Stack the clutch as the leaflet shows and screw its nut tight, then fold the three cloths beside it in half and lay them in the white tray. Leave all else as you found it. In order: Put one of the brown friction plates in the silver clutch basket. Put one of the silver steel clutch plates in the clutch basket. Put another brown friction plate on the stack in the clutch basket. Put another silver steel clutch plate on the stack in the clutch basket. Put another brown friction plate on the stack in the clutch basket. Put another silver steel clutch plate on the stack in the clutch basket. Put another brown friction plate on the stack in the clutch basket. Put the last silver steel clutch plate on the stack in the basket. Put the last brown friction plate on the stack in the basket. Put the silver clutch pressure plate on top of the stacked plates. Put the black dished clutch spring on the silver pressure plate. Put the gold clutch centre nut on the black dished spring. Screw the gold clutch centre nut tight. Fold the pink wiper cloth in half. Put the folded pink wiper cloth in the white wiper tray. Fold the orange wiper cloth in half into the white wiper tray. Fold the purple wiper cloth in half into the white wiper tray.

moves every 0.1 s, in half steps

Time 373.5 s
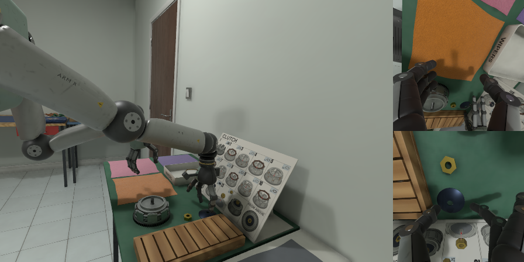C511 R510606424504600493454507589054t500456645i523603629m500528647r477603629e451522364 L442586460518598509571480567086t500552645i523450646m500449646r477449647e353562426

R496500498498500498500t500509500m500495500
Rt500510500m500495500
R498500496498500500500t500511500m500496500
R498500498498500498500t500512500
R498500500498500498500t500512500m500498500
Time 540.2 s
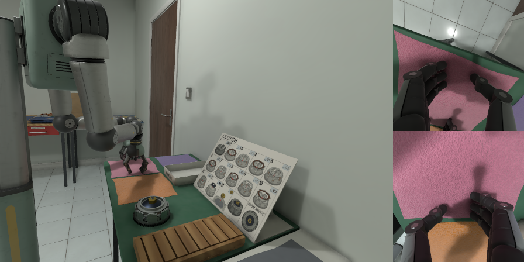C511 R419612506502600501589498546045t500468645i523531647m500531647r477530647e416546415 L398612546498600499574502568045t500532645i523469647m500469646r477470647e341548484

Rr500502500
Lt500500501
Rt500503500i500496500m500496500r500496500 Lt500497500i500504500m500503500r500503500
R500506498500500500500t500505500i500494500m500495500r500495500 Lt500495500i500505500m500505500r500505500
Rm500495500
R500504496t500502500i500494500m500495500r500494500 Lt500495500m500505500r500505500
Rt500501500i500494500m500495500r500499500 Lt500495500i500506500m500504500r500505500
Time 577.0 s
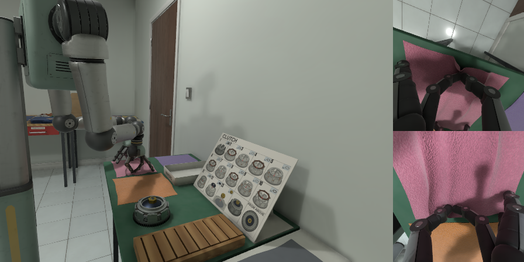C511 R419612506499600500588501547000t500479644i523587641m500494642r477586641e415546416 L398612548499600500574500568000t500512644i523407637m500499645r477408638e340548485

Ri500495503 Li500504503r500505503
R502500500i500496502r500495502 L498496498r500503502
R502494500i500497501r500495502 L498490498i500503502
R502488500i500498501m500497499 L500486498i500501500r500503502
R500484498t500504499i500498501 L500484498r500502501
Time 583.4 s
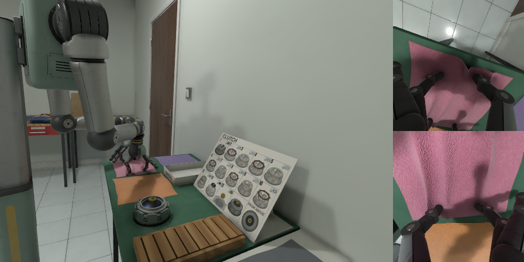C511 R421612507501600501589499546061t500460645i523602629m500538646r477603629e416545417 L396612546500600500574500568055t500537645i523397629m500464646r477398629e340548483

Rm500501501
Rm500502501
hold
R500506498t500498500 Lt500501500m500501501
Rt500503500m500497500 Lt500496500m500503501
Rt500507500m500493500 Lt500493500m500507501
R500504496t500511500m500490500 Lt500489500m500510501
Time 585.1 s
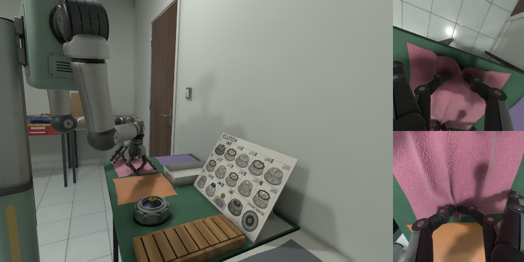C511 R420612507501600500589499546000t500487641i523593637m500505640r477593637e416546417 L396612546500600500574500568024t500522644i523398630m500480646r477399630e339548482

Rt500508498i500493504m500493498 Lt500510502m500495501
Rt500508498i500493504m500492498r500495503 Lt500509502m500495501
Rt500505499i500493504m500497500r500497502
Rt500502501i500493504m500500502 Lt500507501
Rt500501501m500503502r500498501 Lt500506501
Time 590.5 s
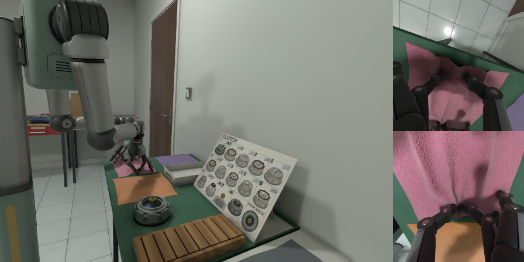C511 R420611507501600500589499546001t500490644i523577645m500508645r477577645e416546417 L396612546501600501574498568024t500517645i523398630m500475646r477398630e338548483

Lt500487495m500518495r500506505
Li500506505m500517495r500506505
L500504498t500492497i500506505m500512496r500506505
Lt500493498i500506505m500507498r500506505
L498504496t500493498i500507505m500506499r500507505
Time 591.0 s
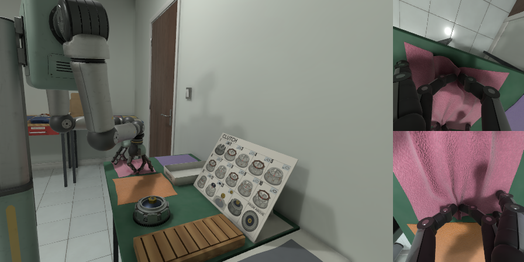C511 R420611507501600500589499546001t500490644i523577645m500508645r477577645e416546417 L396613546502600501574498568000t500507642i523407637m500490642r477407637e338548483

hold
L498506496t500493498m500507498
Lt500492498i500503502m500508498r500503502
Li500504502r500504502
Lt500492497
Lt500492497m500509497
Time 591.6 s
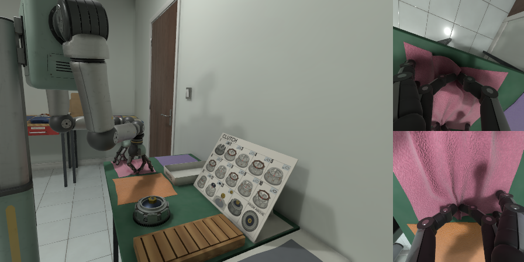C511 R420611507501600500589499546001t500490644i523577645m500508645r477577645e416546417 L397613546502600502574498568000t500506643i523415642m500489643r477415642e337548483

Li500503502m500510497r500503502
Li500504502r500504502
L496506494t500493497m500508497
R500500498 Lt500493498i500502501m500507498r500502501
R500496498 L498502496i500503501m500506498r500502501
R500494498 L498498496t500494498
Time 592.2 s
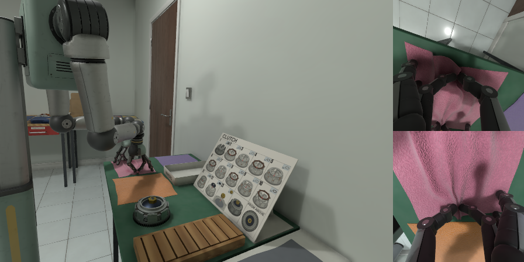C511 R420611507501600500589499546000t500490644i523577645m500508645r477577645e416546417 L396612546501600501574498568000t500507644i523418643m500489644r477418644e338548483

R500490498 L496494496i500503501m500506498
R500484498 L496488496i500504501
R500482498 L500482496i500503501r500501500
R500480498m500492497 L500478498m500506499
R500478498 L500478498r500501500
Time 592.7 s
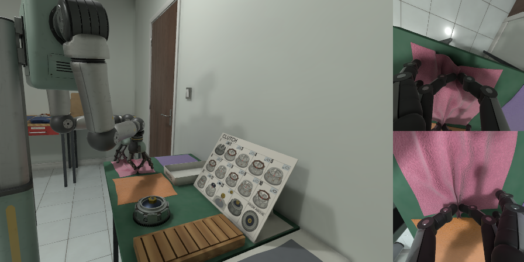C511 R420607507501600500589499546000t500490644i523577645m500508645r477577645e416546416 L396609546501600501574498568000t500506644i523422645m500489644r477420644e340548480

R500478498 L502478498t500494498r500502501
R500478498 L500478498m500506498
R500478498 L500478498t500493498
R500482498 L500480498
R500486498 L500484498m500507497
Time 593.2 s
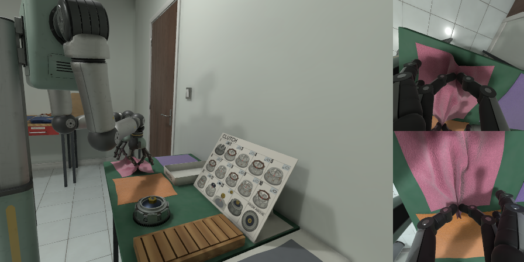C511 R420602507501600500589499546000t500490644i523577645m500507645r477577645e417546416 L396604546501600501574498568000t500505644i523423645m500488645r477422645e344548477

R500488498 L500488498m500508497
hold
hold
hold
hold
R502502500 L502502500498500502500
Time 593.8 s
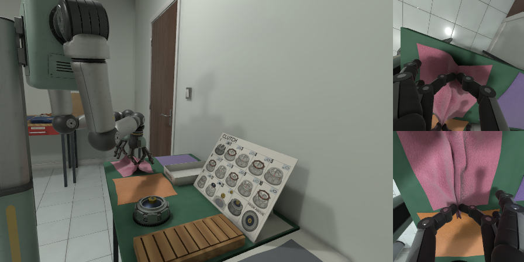C511 R421601507501600500589499546000t500490644i523577645m500507645r477577645e417546416 L396603546501600501574499568000t500505644i523423645m500488645r477422645e345548477

R504506502 L506506502496500504500
R506510502500500502500 L508510504494500506500
R508514502 L508512502494500506500
R508514502 L508512502496500504500
R506512502 L506514502
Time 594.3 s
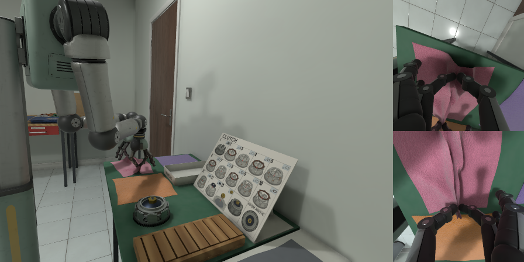C511 R423604508500600500589500546000t500490644i523577645m500507645r477577645e416545417 L398606547496600496573505568000t500505644i523423645m500488645r477422645e348548482

L504514502
L504514500
hold
hold
hold
L500500498
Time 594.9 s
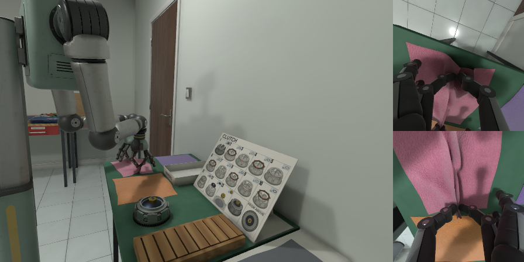C511 R423605508500600500589500546000t500490644i523577645m500507645r477577645e416545418 L399609548497600496573505568000t500505644i523423645m500488645r477422645e347548484

L500502498
L500504498
hold
L498502496
L498504496
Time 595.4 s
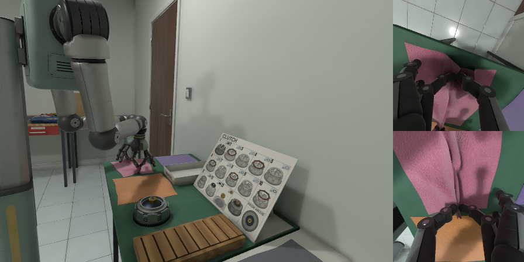C511 R423605508500600500589500546000t500490644i523577645m500507645r477577645e416545418 L399610547497600496573505568000t500505644i523423645m500488645r477422645e346548484

hold
hold
hold
R502502498 L502500500
L502500500500500502500
R500500498 L500500498
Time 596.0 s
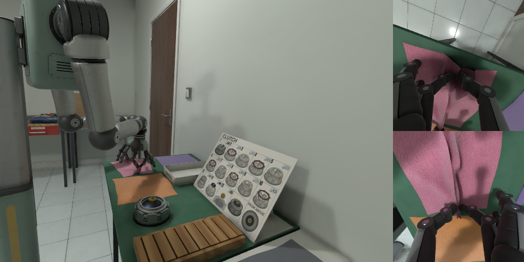C511 R423605508500600500589500546000t500490644i523577645m500507645r477577645e416545418 L399611548496600496573506568000t500505644i523423645m500488645r477422645e346548485

hold
hold
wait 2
L500502498
hold
L500502498
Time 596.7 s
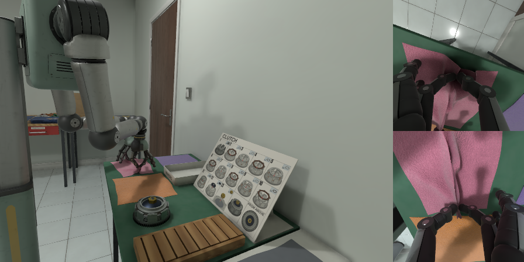C511 R423605508500600500589500546000t500490644i523577645m500507645r477577645e416545418 L399611548496600496573506568000t500505644i523423645m500488645r477422645e345548486

L500502498
L500504498
hold
Lt500494497
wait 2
L500500496
L500502496
hold
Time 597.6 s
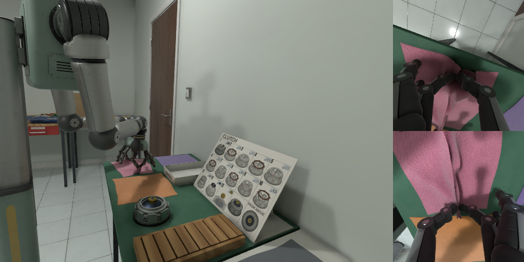C511 R423605508500600500589500546000t500490644i523577645m500507645r477577645e416545418 L399612548496600496573506568000t500505644i523423645m500488645r477422645e345548486

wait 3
Lt500497498i500497499m500505498r500498499
Lt500512501i500488494m500493501r500488494
Lt500523502i500485492m500480502r500486492
L500502498t500528502i500482489m500476502r500479486
Lt500531502i500485489m500480501
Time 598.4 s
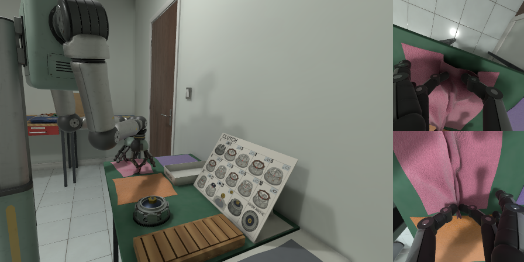C511 R423605508500600500589500546000t500490644i523577645m500507645r477577645e416545418 L399612547496600496573506568028t500516643i523405636m500471647r477405635e344548486

Lt500535500i500489491r500489492
Lt500534499i500494495
Lt500531498r500498498
Lt500525499
Lt500519499r500498498
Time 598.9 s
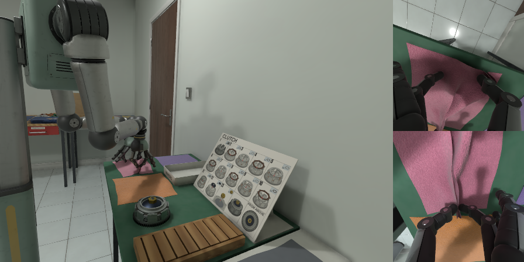C511 R423605508500600500589500546000t500490644i523577645m500507645r477577645e416545418 L399612547496600496573505568067t500548643i523397629m500463647r477399631e344548486

Lt500512500r500497497
Lt500507501
Lt500502502
Lt500498502m500504499r500498498
Lt500491502i500503502m500510499r500501500
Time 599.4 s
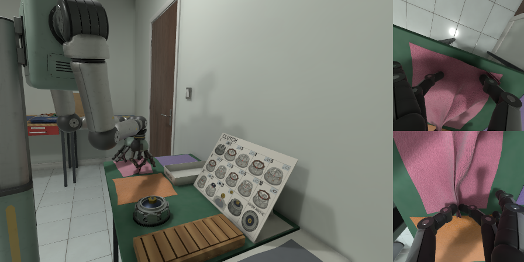C511 R423605508500600500589500546000t500490644i523577645m500507645r477577645e416545418 L399612548497600497573505568068t500550644i523397629m500465646r477400631e344548486

Lt500489501i500507506m500513498r500505504
Lt500497501i500499499m500497501r500497497
Lt500495501m500492501
Lt500490500r500495496
L496502494t500487500r500497498
